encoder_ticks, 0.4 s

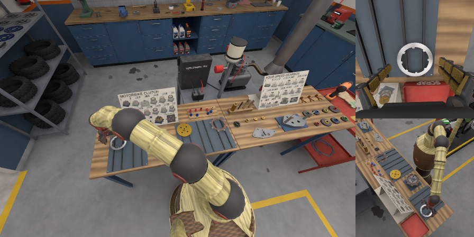R joints -48 48 24 59 0 49 48, 529 547 38, 0 0 -100, 0 100 0, 132. Torso joints 321. Base. Camera 49 188 925, 55 -12 -83, -20 -98 1
1506,2593,2316,2720,2048,2609,2590,132,321,0,0,2048

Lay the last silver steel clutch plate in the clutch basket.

1507,2597,2322,2720,2050,2592,2587,132,321,0,0,2048
